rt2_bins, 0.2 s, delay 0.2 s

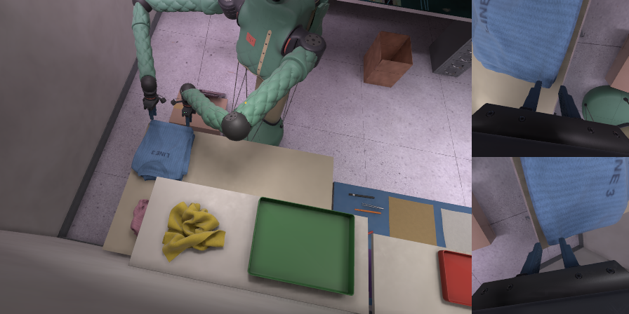R 714 -308 100, 36 21 -91, 78 47 42, 34. L 601 -117 101, 35 21 -91, -78 -47 -41, 34. Camera 1014 564 1434, -30 -23 -93, -67 75 4

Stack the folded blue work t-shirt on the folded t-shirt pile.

0 128 128 129 127 129 129 175 128 128 129 128 128 128 176
